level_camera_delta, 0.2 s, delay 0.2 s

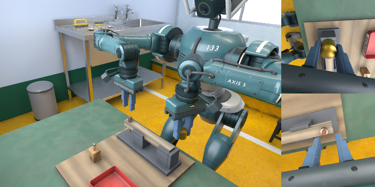R -37 397 668, 1 100 0, -68 1 73, 30. L 133 383 489, 0 100 0, -89 0 -46, 29. Base. Camera 563, 1 46 89, 100 -2 0

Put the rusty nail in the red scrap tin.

R505503493499500500500 L556498441500500500471 B500500500
